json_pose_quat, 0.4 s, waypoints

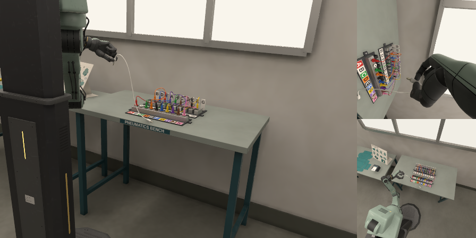R 545 67 1192, 10 -86 -51, 99 5 12, 0, tips 23 43 128, 26 66 131, 8 54 76, -14 52 67. Base. Camera -900 -839 1400, 90 31 -31, 35 -94 7
{"arm": {"position": [0.545, 0.067, 1.192], "rotation": [0.391, 0.620, 0.608, -0.304], "gripper": 0.000, "thumb": [0.023, 0.043, 0.128], "index": [0.026, 0.066, 0.131], "middle": [0.008, 0.054, 0.076], "ring": [-0.014, 0.052, 0.067]}, "base": [0.000, 0.000, 0.000]}

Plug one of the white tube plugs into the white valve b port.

{"arm": {"position": [0.539, 0.051, 1.270], "rotation": [0.473, 0.562, 0.550, -0.397], "gripper": 0.001, "thumb": [0.025, 0.060, 0.119], "index": [0.028, 0.048, 0.120], "ring": [-0.013, 0.051, 0.067]}}
